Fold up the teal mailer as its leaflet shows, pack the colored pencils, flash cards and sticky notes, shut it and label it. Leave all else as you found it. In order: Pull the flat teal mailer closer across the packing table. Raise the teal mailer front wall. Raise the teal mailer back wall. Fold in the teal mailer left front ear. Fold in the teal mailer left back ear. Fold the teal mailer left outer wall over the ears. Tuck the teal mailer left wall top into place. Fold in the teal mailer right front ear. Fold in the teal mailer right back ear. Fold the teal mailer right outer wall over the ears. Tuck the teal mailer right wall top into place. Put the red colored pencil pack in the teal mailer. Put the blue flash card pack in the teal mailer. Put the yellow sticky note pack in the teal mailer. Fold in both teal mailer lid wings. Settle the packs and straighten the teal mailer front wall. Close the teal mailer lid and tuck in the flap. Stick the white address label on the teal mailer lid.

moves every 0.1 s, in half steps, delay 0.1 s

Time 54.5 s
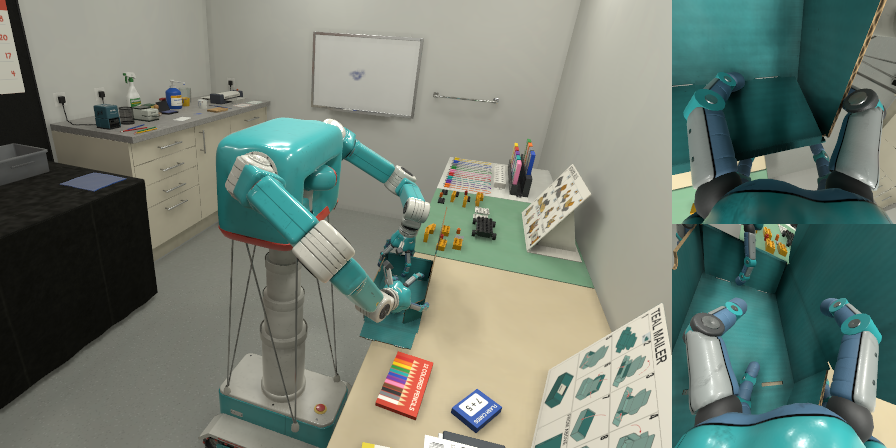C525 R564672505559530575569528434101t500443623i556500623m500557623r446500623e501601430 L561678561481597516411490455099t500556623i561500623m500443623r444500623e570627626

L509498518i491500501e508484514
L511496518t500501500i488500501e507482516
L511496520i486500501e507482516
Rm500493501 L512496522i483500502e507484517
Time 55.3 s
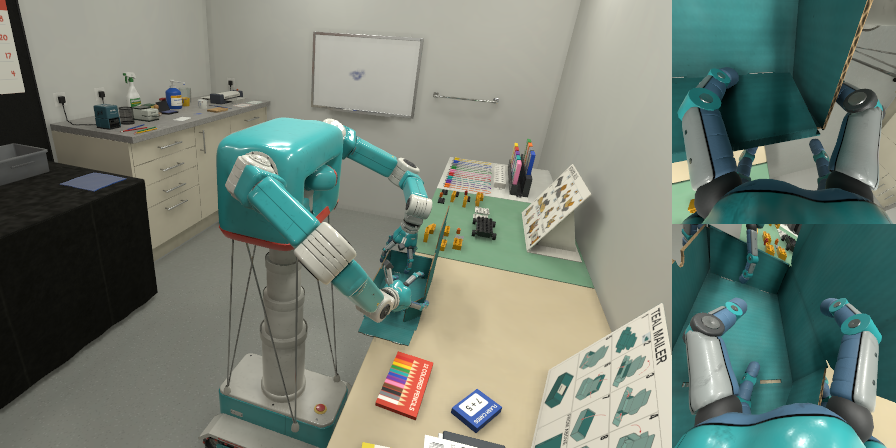C525 R565672506560528575570529434098t500443623i556500623m500554624r446500624e502603431 L563677566480597516411489455100t500557623i565500622m500443623r444500623e572622630

Li475500501
Rm500497500 Li474500501
Li474500501
Rm500498500 Li474500501
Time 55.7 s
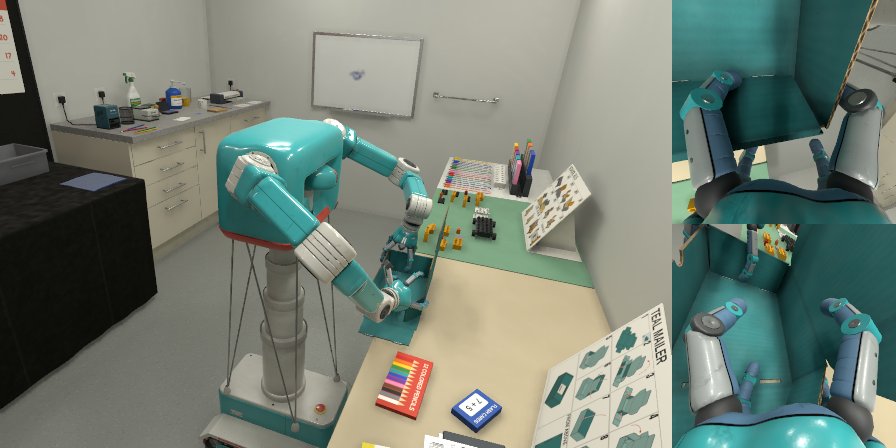C525 R565672506559528575570529434098t500443623i556500623m500554624r446500624e502603431 L563677566480597516411489455100t500557623i562500622m500443623r444500623e572622630

Lt500499500i485500501m500503500r504500500
Rm500499500 Lt500495501i487500502m500509501r510500501
Lt500491500i483500501m500515500r516500500
Rm500499500 L503498507t500494500i486500501m500509500r509500500
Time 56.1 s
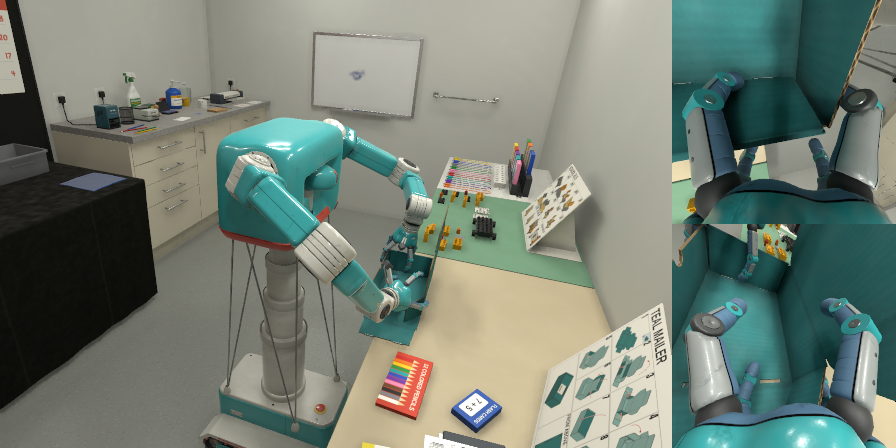C525 R565672506559528576570529435099t500443623i556500623m500555623r446500624e502603431 L563677566480597516411489455093t500555624i561500623m500448624r449500623e572622630

Rm500499500 L507498509502500498500t500500499i488500501m500501500r502500500
L512498512502502498500t500505500i491499501m500495500r495500500
Rm500499500 L514498513500502500500t500506500i491499501m500493500r494500500
Rm500500499 L512498512500502500500t500502500i492500501m500494500r494500500
